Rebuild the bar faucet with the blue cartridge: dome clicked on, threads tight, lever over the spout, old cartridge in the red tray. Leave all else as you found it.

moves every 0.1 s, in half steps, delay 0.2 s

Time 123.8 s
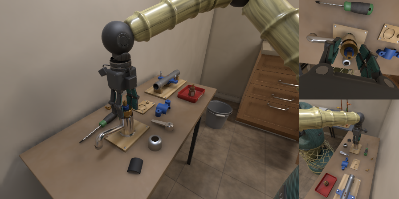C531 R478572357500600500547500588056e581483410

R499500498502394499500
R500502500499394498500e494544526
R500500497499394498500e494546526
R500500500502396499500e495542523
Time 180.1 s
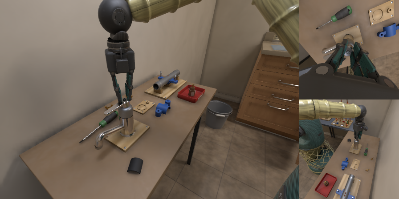C531 R476559359500600500587500550019e584475405

R493500490500390500500e485548530
R496500491500390500500e485546528
R499500488502390499500e487544527
R502500489502390499500e486542525
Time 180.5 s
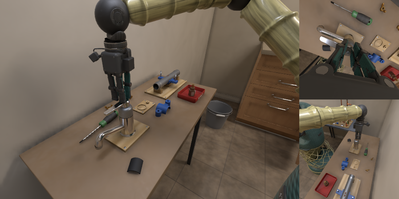C531 R475559358500600500521500598019e581485412

R502502489499390498500e487542524
R503502490499390498500e491540521
R506500491502390499500e492540520
R509500491502392499500e492540520
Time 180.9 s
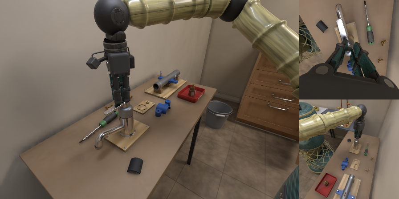C531 R476559356500600500441500581019e578494417

R509500496500394500500e494538519
R509500499500396500500e498536518
R510500497500396497500e497536517
R509500499500396497500e496534515
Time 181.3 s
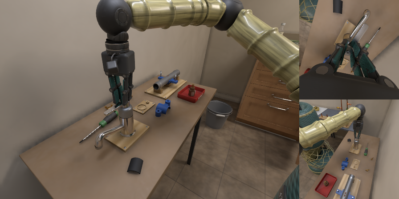C531 R478559355499600500401499513019e578503421

R508500501502396499500e497536517
R509500506500396500500
R507500507500396500500e500534514
R506500505502412499500e498530511
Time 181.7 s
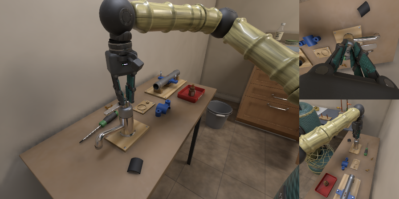C531 R480559355500600500421500438019e577510425

R501502502502452499500
R500500500
hold
hold
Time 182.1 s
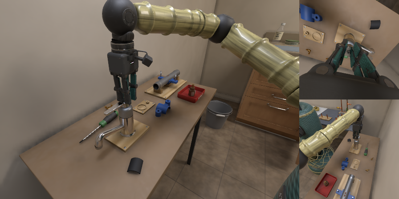C531 R480559356500600500453500412019e577514426

R499500498500500500481
hold
hold
hold
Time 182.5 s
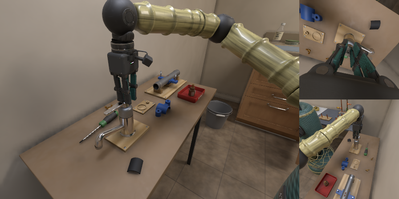C531 R480559356500600500453500412010e577514426

R500498500500516500500
R498500497500556500500e501484494
R494500495498588501500
R492500496498602501500e502466486
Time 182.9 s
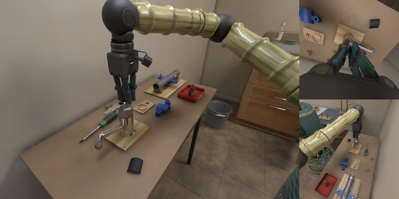C531 R480559355500600500431500428009e577513425

R492500496500606500500e498468484
R490500497500606500500e501466484
R490500500501606502500e503464483
R491500501501606502500e504462482
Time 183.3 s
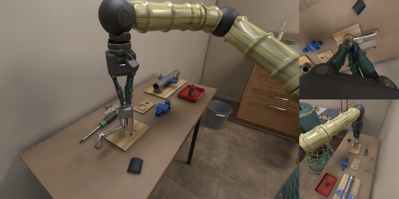C531 R478559354500600500400500499009e577505422

R491500504501606502500e507462483
R492500506501606502500e507462483
R493500507501608502500e509460481
R494500509501610502500e510458480
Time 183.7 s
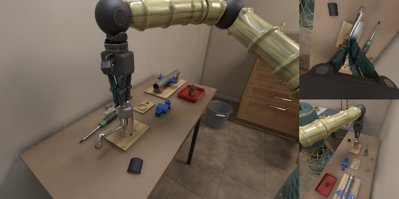C531 R476559355500600500424500564009e578497418

R497500510501610502500e511458477
R498500511501610502500e513456476
R500500510500610500500e514454475
R503500510500610500500e515454472
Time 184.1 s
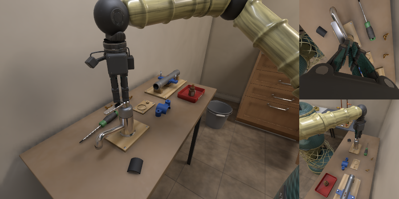C531 R475559357500600500508500600009e580489414

R504500509501610502500e515454470
R506500508501610502500e516452467
R507500507500610500500e515448462
R509500506500610500500e514448458
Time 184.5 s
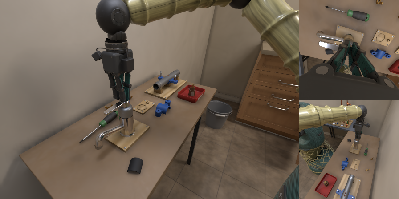C531 R476559359499600499573501569009e583479408

R510500503502610499500e512448455
R510500500502610499500e510446449
R509500499502596499500e508450450
R506500498500578500500e506460457
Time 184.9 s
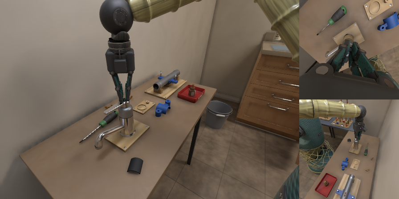C531 R478560360500600499600500492009e586467398

R506500498500570500500
R505500497500568500500e504466458
R505500497503568500500
R504500495502566499500e501466450
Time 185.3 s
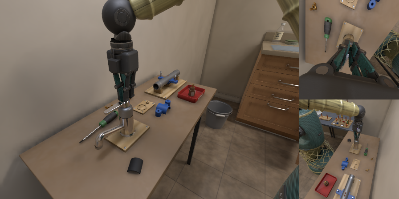C531 R479560359500600499580500440009e588459389

R504500495500566500500e497454424
R504500495500566500500e493438384
R502500496503546500500e491454405
hold
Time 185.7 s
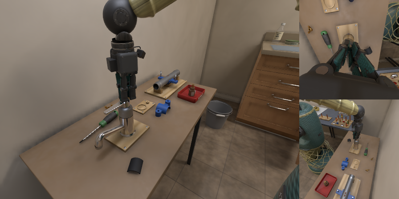C531 R480560358500600500536500407009e587449372

R498500501500502500500
hold
R500500500500500500500
hold
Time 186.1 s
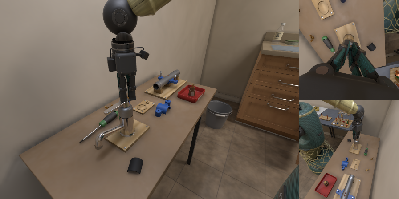C531 R480560357500600500533500405009e587446366

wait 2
R500500500500498500540
R500500500500498500540
R500500500500500500540
R500500497500500500538
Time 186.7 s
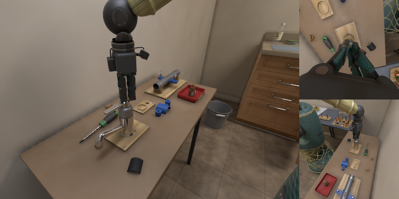C531 R480560358500600500533500406014e587446367

hold
hold
hold
R498492501e501494487
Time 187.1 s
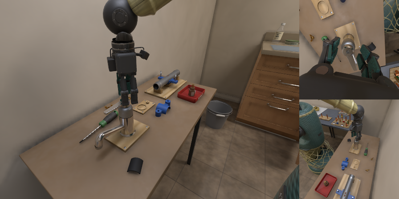C531 R480560357500600500533500406061e587446366

R498480501e504486468
R503460498e514480465
R510440493e530480476
R524434485e543478484
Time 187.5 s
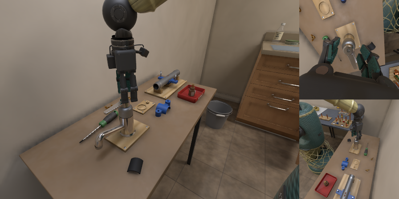C531 R480555357500600500533500406061e588444361

R539442472e552476483
R539458469e547480483
R531474478e533488488
R515488490e518494494
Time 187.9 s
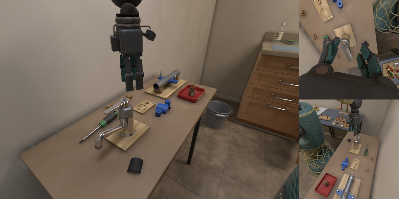C531 R487543352499600500533500406061e599439358

R505496497e504498499
hold
hold
hold
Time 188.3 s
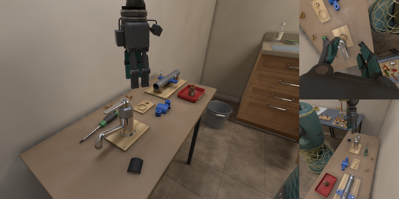C531 R489541351500600500533500406061e601438357

hold
hold
hold
hold
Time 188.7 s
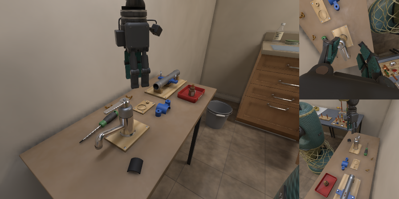C531 R489541351500600500533500406061e601438357

hold
hold
hold
hold
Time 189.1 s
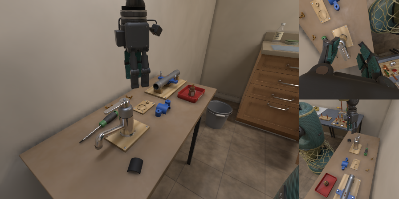C531 R489541351500600500533500406061e601438357

done
